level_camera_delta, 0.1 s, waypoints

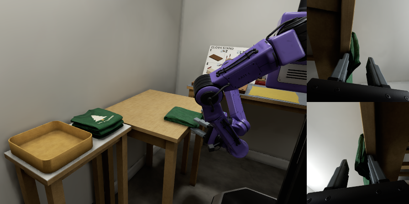R 281 411 950, -94 -18 28, -17 98 9, 45. L 220 412 830, -74 -18 64, 16 -98 -8, 42. Base. Camera 1149, 1 34 94, 100 -4 0

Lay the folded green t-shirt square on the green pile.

R500503500500500500495 L500503500500500500497 B499500500
